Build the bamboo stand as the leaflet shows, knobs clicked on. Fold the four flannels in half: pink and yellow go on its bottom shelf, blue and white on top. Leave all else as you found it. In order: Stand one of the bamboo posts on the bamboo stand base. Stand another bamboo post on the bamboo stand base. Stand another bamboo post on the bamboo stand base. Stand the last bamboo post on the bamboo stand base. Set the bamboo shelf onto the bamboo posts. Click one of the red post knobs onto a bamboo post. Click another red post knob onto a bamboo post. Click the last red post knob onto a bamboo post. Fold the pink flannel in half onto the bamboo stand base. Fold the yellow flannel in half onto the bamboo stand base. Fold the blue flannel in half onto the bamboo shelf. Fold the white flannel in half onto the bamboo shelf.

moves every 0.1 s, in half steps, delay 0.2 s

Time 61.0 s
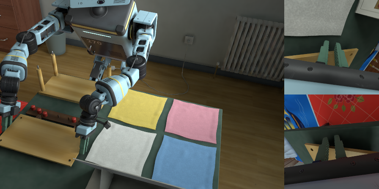C540 R358743456488587453524549584016e359688559 L450743431487588455479453414015e502688518

R526500495498496498500 L474500509501504504500
R526500495498494498500 L474500509501506504500
R526500493499494496500 L474500509501508504500
R526500493499494496500
hold
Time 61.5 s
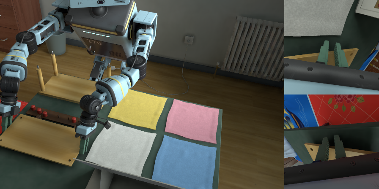C540 R358743456488587452522549584015e359688559 L450743431486588455477453415015e502688518

hold
R528500494
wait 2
L471500510
R532500492 L469500512
L467500511
R535498491 L467498511
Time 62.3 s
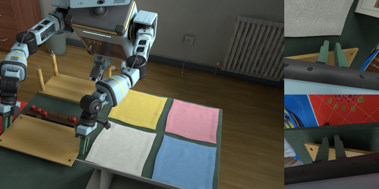C540 R358743456488587453522549584015e359688559 L450743431486588455477453415015e502688518

R537494491 L465494513501506504500
R537490491 L465490513
R536484493 L465484513
R538480494 L464480515
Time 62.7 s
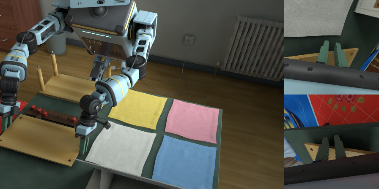C540 R358743456488587453522549584015e360688559 L449743430487588455477453415015e502688518

R539480492 L462480515
R539482492 L462482515
R539486492 L463484513
R539488492
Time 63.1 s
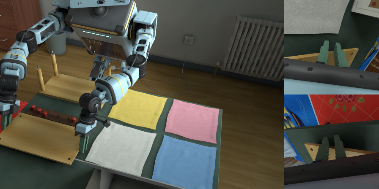C540 R358740456488587453522549585015e359687559 L450740430487588455477453415015e502686517

L464492515
hold
hold
hold
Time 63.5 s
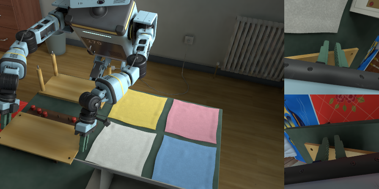C540 R358739456488587453522549585015e359686559 L450739431487588455477453415015e502686517

R536494493 L462492515
R538490496 L464488517
R537480500 L465480521
R538470502 L466472526
R537460508 L467460530
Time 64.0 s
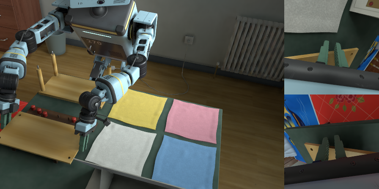C540 R358738457488587453522549584015e358685560 L450738431487588455477453415015e504685517

R538452512 L468452534
R538444516 L469444539
R537440518 L471442541
R536438522 L470440545
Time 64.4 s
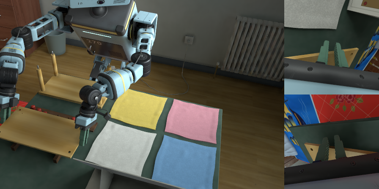C540 R359730460488587453522549584015e351680563 L450730435487588455477453415015e510681517

R537442526499494496500 L472442547
R537444528 L471444551501504504500
R537448530 L472446554
R536448534497494493500 L474448556
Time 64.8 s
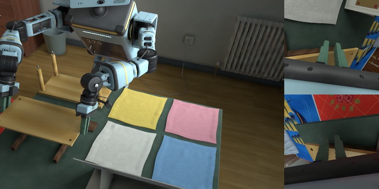C540 R359718466488587453522549585015e344675567 L451719441487588454477453415015e516675517

R535448536 L474450558
R533448538 L476450558
R533450538499494496500 L476450558
R533452538 L476452556
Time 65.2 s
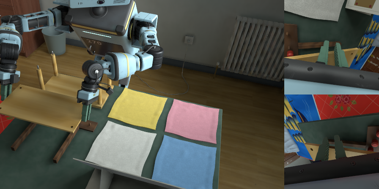C540 R360708475488587453521549585015e337670573 L451709451487588454478453415015e522670518

R531454535 L476454554503506507500
R532458531 L477458550
R532464523 L476464544
R529472516 L476472536501506504500
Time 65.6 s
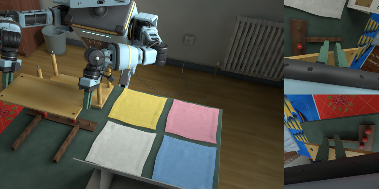C540 R360699484489587453521549585015e333666579 L452699460487588455479453415015e526666520

R529482508 L476482528
R528488502 L476490519
L474492515
hold
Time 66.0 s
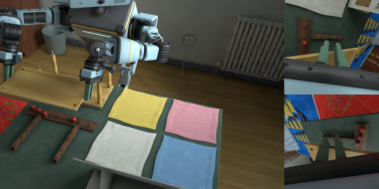C540 R360695488489587453521549585015e331665580 L452695464487588455479453414015e527664520

hold
hold
R529496500 L474496515
R530496504 L477496520
R534496513 L479496530
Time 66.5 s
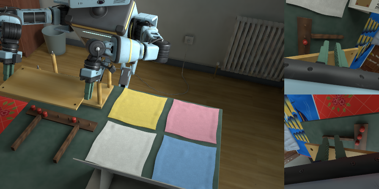C540 R360695488489588453521548585015e331665581 L452695464487588455479453414015e527664520

R535496526 L485496542
R539496539 L489496555
R543494550 L492496568
R545494556 L495496574
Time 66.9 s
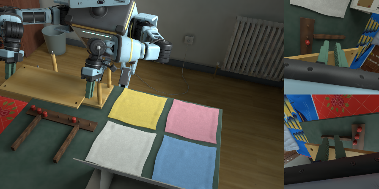C540 R362695494489587453521549585015e328665584 L454695471487588455479453415015e531665521

R547496561 L496496577
R546498563 L498498577
R544498562 L498498577
R544498562 L498496577
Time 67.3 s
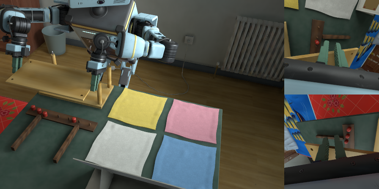C540 R366695506489587453521549585015e323666591 L457695483487588454479452415015e538665523

R542498564 L498496577
R542498564 L500498578
R542498562 L501498576
R542502562 L501502576
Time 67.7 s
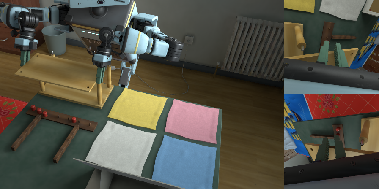C540 R370695523489587453521549585015e319666597 L462695499487588454479452415015e544665525

R540506562 L501506574
R539510559 L501510572
R537516557 L500516569
R534520550 L498520561
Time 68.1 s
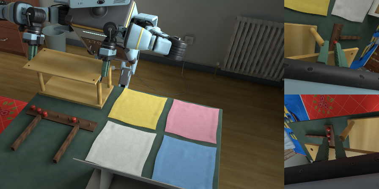C540 R374696535489587453520549585015e316666602 L466696511487588454479452415015e547665527

R530520541 L495518552503506505500
R527514528 L492514539
R523508517 L488510528
R521504508 L486504519
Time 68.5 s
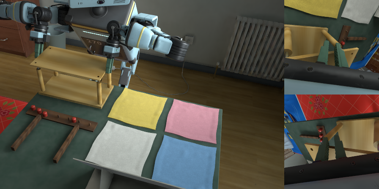C540 R377701546489587453520549585015e315668606 L468701522487588454478452415015e549665527

hold
hold
hold
R517500495
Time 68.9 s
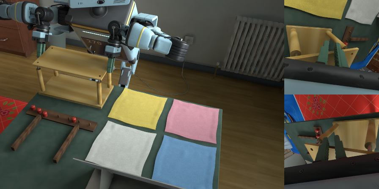C540 R377702548489588453520548585015e315668606 L469702524487588455478453415015e549666527

L481498504
R515502497497498495500
R515504499 L478500506499508504500
R515504499497498495500 L478500506
R515504497 L479498504
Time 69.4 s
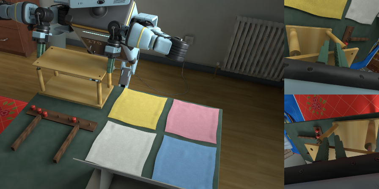C540 R377703548489587453521549585015e314669607 L469702524487588454478453415015e548666527

R515504497497498493500 L479500504
R517506497 L481504504
R517506497497498495500 L482506507
R517508495 L482506507
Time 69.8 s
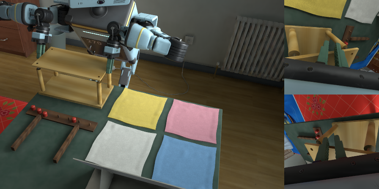C540 R377704548490587452522549585015e314670608 L468703523487588454477452415015e548666526

R517508495 L482506507
R517508495 L482506507501506504500
R517506495 L484506507
R517504495 L484506509
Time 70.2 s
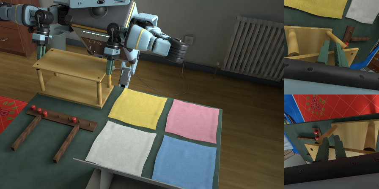C540 R377706548490587452522549584015e314671608 L468705523487588454477452415015e548667526

R517502495 L482504508
L482500507
hold
hold
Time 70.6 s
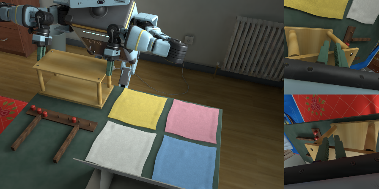C540 R377707548490587452522549584015e313671608 L468706523487588454477452415015e548668526

L482498507
R517502495 L482502507
R517506497 L482504507
R517508497 L482506507
R517508495 L484506507
R517508495 L484508507
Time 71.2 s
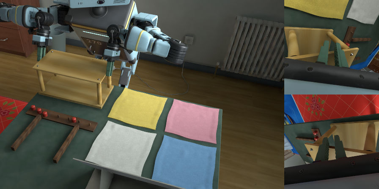C540 R377709549490587452522549584015e313672608 L468707523487588454477452415015e548669526

R517506495 L484508507
R517504495 L482506507
R517504495 L482504507
hold
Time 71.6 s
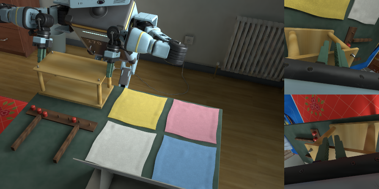C540 R377710548490587452522549584015e313673608 L468709523487588454477452415015e548670526

hold
hold
R513502497 L487502505
R509502498 L491500504
R502500500 L497498504
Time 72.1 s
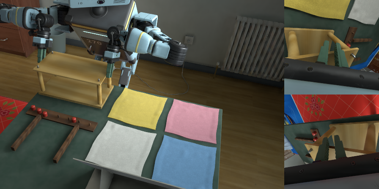C540 R377710548490587452522549584015e313673608 L468709523487588454477452415015e548670526

R493496503 L504494501
R487486503 L513486497
R483480505 L515478495
R489484504 L511484496
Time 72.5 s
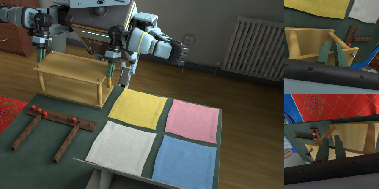C540 R375709549492587451522549584016e312673611 L469708523485588455476452416015e551670527

R496494501
hold
hold
R497492493502500500500 L497492493
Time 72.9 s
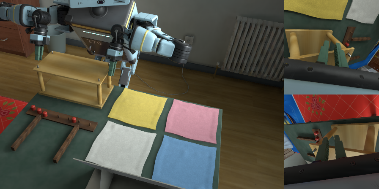C540 R374707549492587451522549584016e312673613 L471706523484588455476452416015e553669528

R495480485504500501506 L495480485502500498506
R490462469508502502500 L490462467505498497500
R487450454512504500505 L485450454507498495506
R490450443514506501500 L477450446511498494500
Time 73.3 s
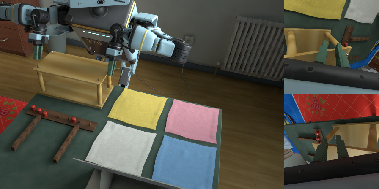C540 R373702546491588454522547586022e313671610 L470701519486589456476454415021e551668528

R493462437516504499504e528470446 L467462442514498493504
R498480430519502498500 L451482441516498493500
R504498423519502496504 L441500441518500493504e431490477
R509508420520500494500 L435510441520500494500
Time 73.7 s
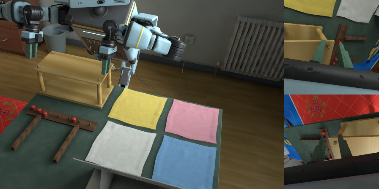C540 R371694532490594466525535590031e319665598 L463693507490594466475465410030e541664524

R510510422520500494504 L433512441520500494504
R510512422520500494500 L433516441518500493500
R510516424517500495500 L436518444517500495500
R508528432515500495500 L443530449515498497500
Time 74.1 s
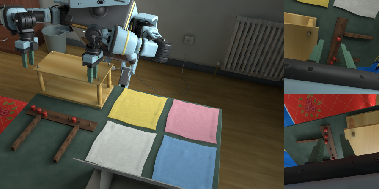C540 R374696513495598483526517595039e330665582 L447696492496598483473483405038e523664520

R508544444513500497500 L452546457513498497500
R507564458511500498500e528524471 L462566466511500498500
R504580470507500497500e516528481 L471582473509500498500e460536496
R503586476504500499500e512538482 L474588478506498499500e468538497
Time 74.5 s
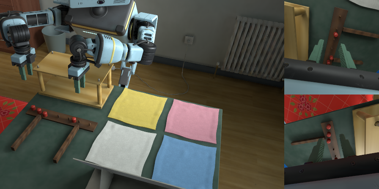C540 R376707502498600493527507596039e340668572 L437707484498600494473494404038e508669518

R505588477504500499500e514544482 L476586479504498499500e467540499
R504586478504500499500e518542483 L478584479504500499500e465542499
R504578480504500499500 L479578481506500499500e463538502
R503556486504500499500 L484556487
